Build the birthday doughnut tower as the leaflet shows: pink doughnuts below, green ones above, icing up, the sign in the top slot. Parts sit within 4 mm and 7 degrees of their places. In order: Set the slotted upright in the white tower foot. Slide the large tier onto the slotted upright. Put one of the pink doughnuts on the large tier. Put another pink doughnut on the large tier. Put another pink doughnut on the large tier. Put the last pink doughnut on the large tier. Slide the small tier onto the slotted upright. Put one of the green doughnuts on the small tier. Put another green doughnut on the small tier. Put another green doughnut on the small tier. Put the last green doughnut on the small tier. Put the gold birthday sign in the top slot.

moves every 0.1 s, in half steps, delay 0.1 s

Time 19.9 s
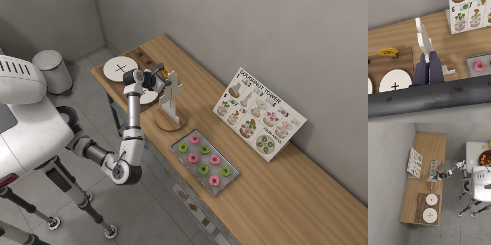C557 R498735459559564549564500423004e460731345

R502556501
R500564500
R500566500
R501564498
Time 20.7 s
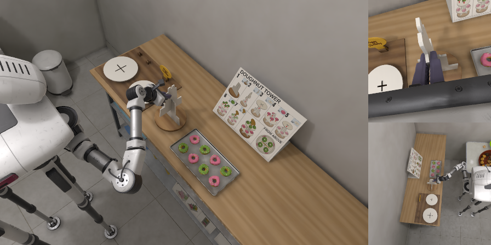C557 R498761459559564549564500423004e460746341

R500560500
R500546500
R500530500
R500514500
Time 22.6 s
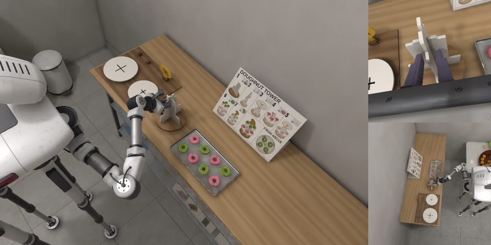C557 R495771457559564549564500423022e457751338

R471466475
R480478483
R491490492
hold
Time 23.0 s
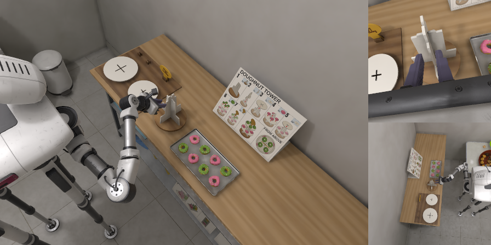C557 R490765452559564549564500423022e454749334

R500498500
hold
B499500501
B491497506
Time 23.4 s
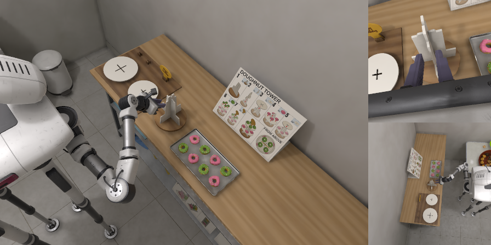C557 R490765452559564549564500423022e454748334

B478493515
B463487526
B453483533
B449481536
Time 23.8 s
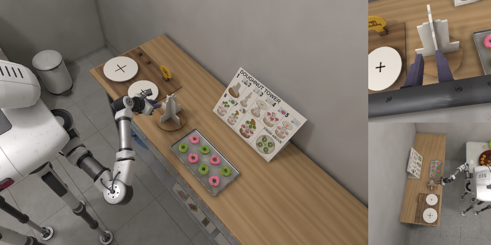C557 R479765450556564552568500427022e448748329

B451482534
B459485529
B472490520
B488496509
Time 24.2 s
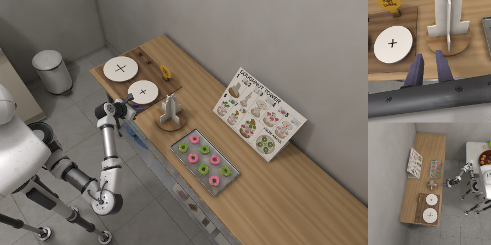C557 R460764443551564558575500434022e441748322

hold
hold
hold
hold
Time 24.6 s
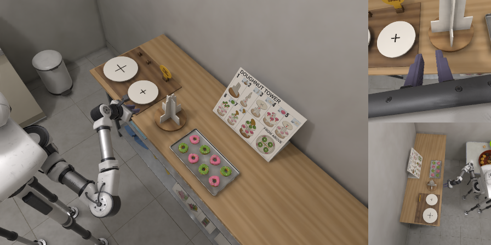C557 R459765443551564558575500434022e441748322

hold
hold
R499504504502502507491
R496508507505504515500
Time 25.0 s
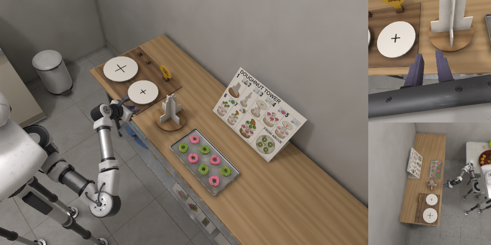C557 R458765443550564558575501434022e442749322

R495516515509508523500
R493522520512512535500
R489528528517516547500
R485532532521520555500
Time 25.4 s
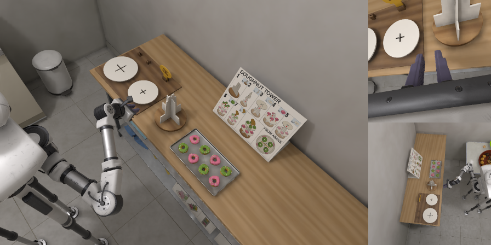C557 R457769447540569560568521430013e444755326

R481532537524518561500
R474528539524516564500
R466520542524512564500
R458510543526508562500
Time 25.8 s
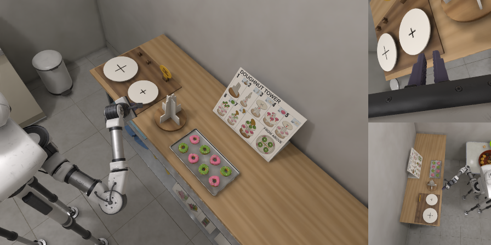C557 R452775455516571569540559430013e445770331

R449498543527504563500
R442488545528500562500
R434474549528496562500
R424464551528492562500
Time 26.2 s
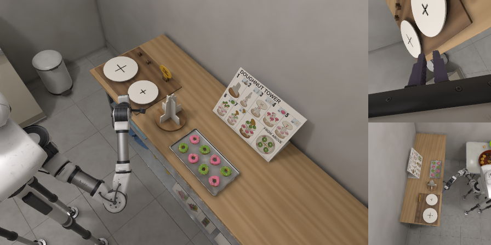C557 R441774465488556582505582444013e443786338

R419452554528490562500
R416444557530488560500
R416438560530488557500
R419434560529488555500
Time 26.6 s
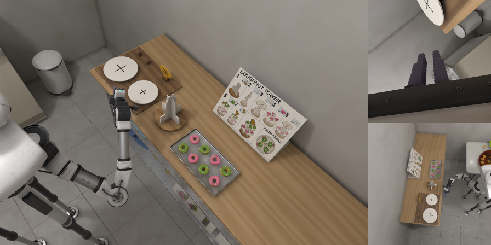C557 R423763477462526589469587461013e441800351

R422432559529488552500
R425432559531490553500
R426432560531490553500
R431434562531490553500
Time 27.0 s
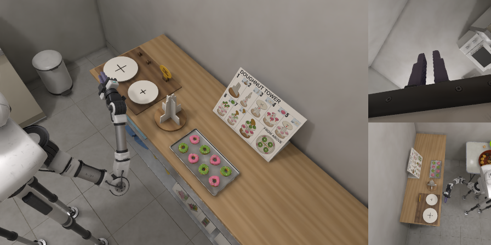C557 R407749490452490587439575475013e436810368

R434436564531488556500
R436440564533488560500
R441450562531490559500
R452462559525490556500
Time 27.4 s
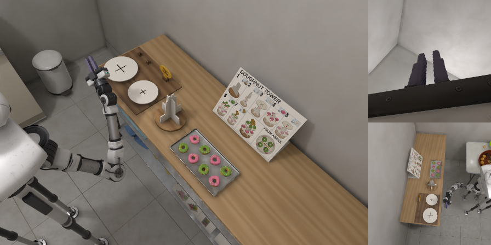C557 R393736504457452576414548482013e423821391

R464476548520492550500
R473488540516494543500
R478494534513496537500
R482498530511496536500e398522541
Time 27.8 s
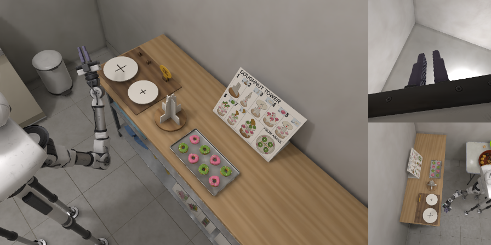C557 R385731514473430566404519480013e399830406

R486504525510496535500e406516532
R490510523508498533500e411512523
R493514523506498532500
R494516522505498534500
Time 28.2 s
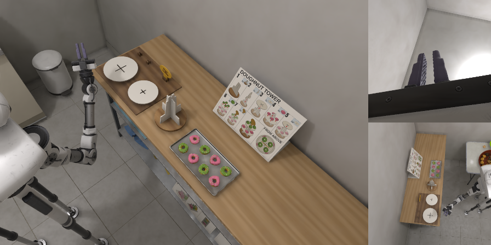C557 R382733519490421561403496478013e381833412

R494522522505496536500
R494530522504496541500e423498507
R499536523503498542500e424496505
R502540523503500545500e422494504
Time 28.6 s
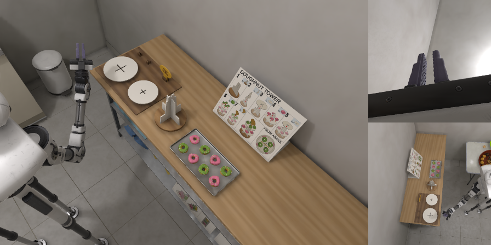C557 R380738524510419558408470475013e364833414

R504554522501502551500e421490500
R511570520500504558500e418488497
R518592516496506563500e416486490
R523610510492510564500
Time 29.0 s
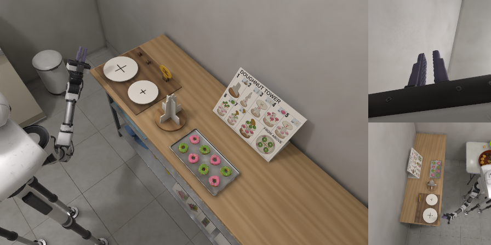C557 R382751528541429558425438476013e348831413

R527618505489514565500
R530620502487516563500
R528620501487516560500
R525620498487514560500
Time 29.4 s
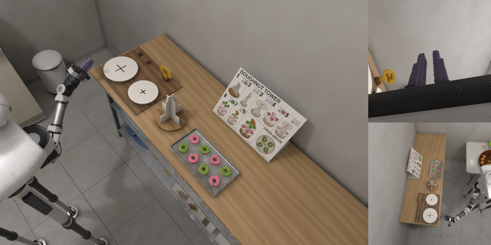C557 R388777529572460557459410488013e334827411

R521608497488512553500
R517590499490510545500
R513564498492508533500
R508540499494506522500
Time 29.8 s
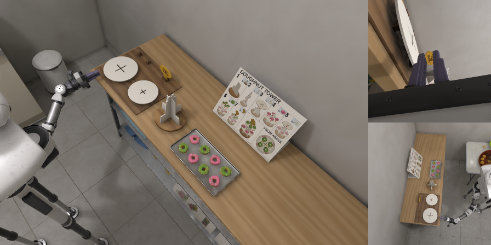C557 R392798529585493552493400498013e326822412

R503518500
R503506500499502504500
R500500500
hold
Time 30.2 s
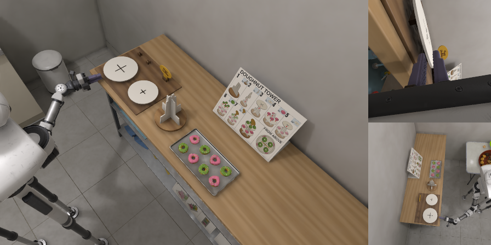C557 R393802529586500550500400500013e325821413

hold
Re477484502
Re454466505
Re445456505
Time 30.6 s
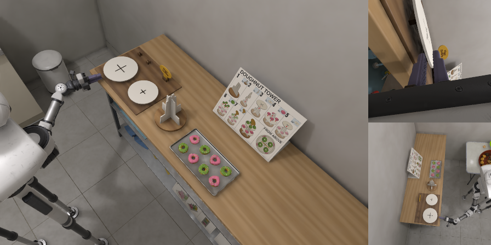C557 R393802529586500550500400500013e320817413

R501502498e448452508
Re452450509
Re457452510
Re461452511
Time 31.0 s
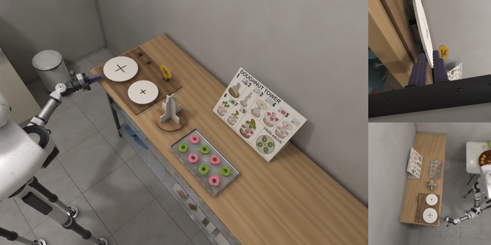C557 R393802529586500550500400500013e310807415

R498502499e470456511
Re483472507
hold
hold
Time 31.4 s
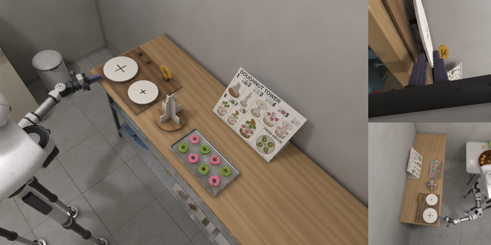C557 R393802529586500550500400500013e306801417

hold
R507504514498500499500
R513508525498498499500
R519508527
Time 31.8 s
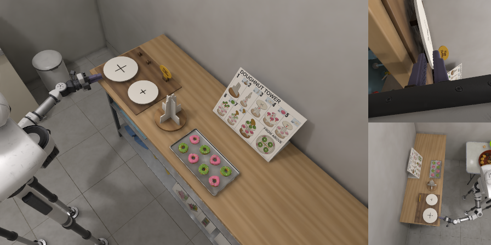C557 R394803531586500551499400501013e308801419

R523504523
R524500518
R524500515
R524500513
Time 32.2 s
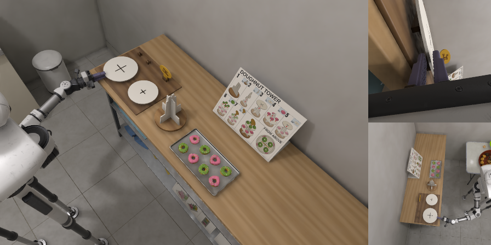C557 R399803535586500551499400500013e311801424

R519500511
R512500508
hold
hold
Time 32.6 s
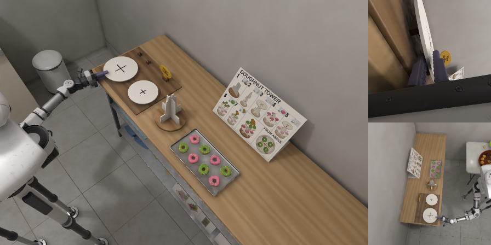C557 R402803537586500551500400500013e313801426

R500500500500500500487
hold
hold
hold
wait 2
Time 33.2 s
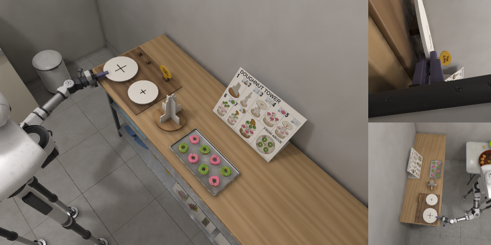C557 R402803537586500551500400500004e313801426

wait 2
R498480499
R498458493
R511436475
R530428457
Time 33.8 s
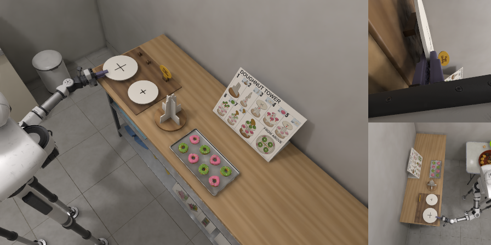C557 R402797536586500551500400501004e309796426

R548432441
R562442432
R567448429
R567448429
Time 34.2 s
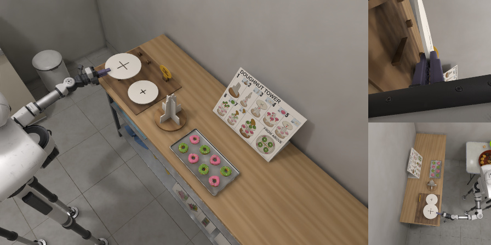C557 R413784523586500552500400500004e302783427

R566448427
R566448427501502498500
R566448427
R566448430
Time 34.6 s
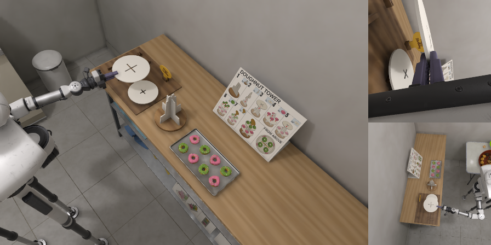C557 R427772508586500551499400500004e300765433

R567448429500502500500
R567448429
R566448430
R566448430501502498500
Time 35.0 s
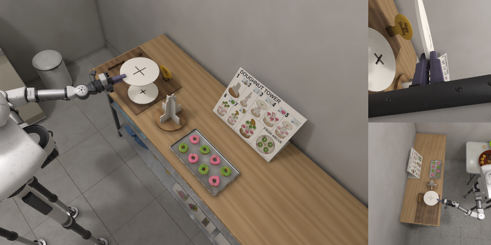C557 R442761493586500551500400500004e307745441

R566448427e553416533
R566452427e565416532
R570462426e575436536
R573476425
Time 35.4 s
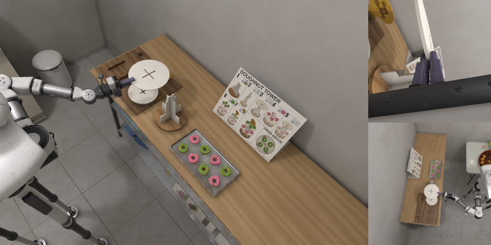C557 R456751478586499550499400500004e320728448

R573496423
R574510421e602492547
R571522424
R567528429
